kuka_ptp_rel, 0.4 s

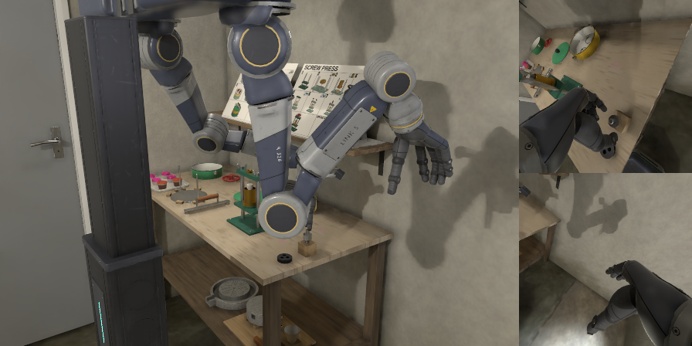R joints 33 13 16 129 26 -114 -33, 341 -356 404, 0 0 -100, 100 0 0, 96, tips 15 -12 123, 21 106 124, 4 106 125, -13 107 122, -28 104 102. L joints 10 38 -65 47 11 -73 100, 528 130 103, -13 -19 -97, -53 -82 23, 30, tips 16 -16 124, 15 -78 125, 6 -43 74, -10 -40 66, -21 -39 59. Torso joints 801. Base. Camera -364 -814 656, 57 77 -28, 80 -60 -1

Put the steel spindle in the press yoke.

L: PTP_REL {A1 -0.92, A2 -0.09, A3 0.27, A4 -1.88, A5 -0.13, A6 1.70, A7 0.58}
L: GRIP(25.3)
L: SET_thumb({thumb_x 0.1, thumb_y -4.9, thumb_z 0.0})
L: SET_index({index_x -0.1, index_y 4.6, index_z -0.2})
